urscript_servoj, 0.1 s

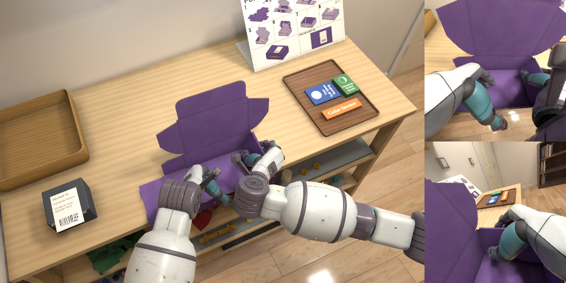R joints 52 11 -58 87 -25 -102 153, 775 -35 840, 77 2 -64, 1 -100 -2, 37, tips 21 30 153, 30 87 155, 6 87 155. L joints 46 38 -37 101 50 -67 59, 694 119 848, -19 -55 -81, -94 -12 30, 99, tips 21 1 153, 30 -117 155, 6 -121 153. Torso joints 514. Base. Camera 272 272 1808, 51 -17 -84, -39 -92 -5
servoj([0.9112, 0.1954, -1.0055, 1.5201, -0.4315, -1.7726, 2.6666]) # right
rq_move(176) # right
set_thumb([0.021, 0.030, 0.153]) # right
set_index([0.030, 0.087, 0.155]) # right
set_middle([0.006, 0.087, 0.155]) # right
servoj([0.8102, 0.6548, -0.6469, 1.7632, 0.8661, -1.1725, 1.0252]) # left
rq_move(42) # left
set_thumb([0.021, 0.001, 0.153]) # left
set_index([0.030, -0.117, 0.155]) # left
set_middle([0.006, -0.121, 0.153]) # left
set_torso([0.514])
set_base([0.000, 0.000, 0.0000])

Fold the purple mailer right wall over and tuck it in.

servoj([0.9206, 0.1717, -1.0018, 1.5004, -0.4475, -1.8060, 2.6734]) # right
rq_move(178) # right
set_thumb([0.022, 0.030, 0.153]) # right
set_index([0.030, 0.086, 0.154]) # right
set_middle([0.006, 0.085, 0.155]) # right
servoj([0.8177, 0.6434, -0.6524, 1.7253, 0.8920, -1.1821, 1.0109]) # left
rq_move(18) # left
set_thumb([0.021, 0.000, 0.153]) # left
set_index([0.030, -0.116, 0.155]) # left
set_middle([0.000, -0.143, 0.152]) # left
set_torso([0.513])
set_base([0.000, 0.000, -0.0001])
